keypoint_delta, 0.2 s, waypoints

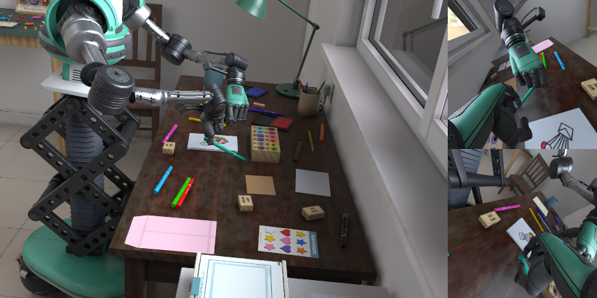R 8 712 1472, 14 99 3, -19 0 98, 3, tips 17 33 106, 18 59 108, 7 43 72, -10 41 64, -21 40 57. L 62 686 1562, -13 98 -12, -18 9 98, 14, tips 17 -26 106, 17 -68 108, 6 -43 74, -10 -40 66, -22 -39 60. Base. Camera 780, 3 44 90, 100 -8 0

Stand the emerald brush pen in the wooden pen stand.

R512464502516497508518497499t500500500i500500500m500500499r500500500l500500500 L483481548498501500495498491t500500500i499500500m500500500r500500500l500500500 B500500500
